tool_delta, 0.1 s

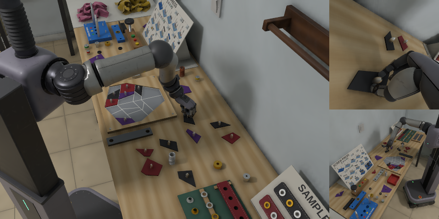R 94 989 1026, 0 100 0, 88 0 -48, 9, tips 12 24 104, 13 54 105, 6 37 62, -8 34 55. Base. Camera 1002, -1 68 73, 100 1 0

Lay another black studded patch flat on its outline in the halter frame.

R500500501500500500497t500503500i500496500m500500500 B500500500
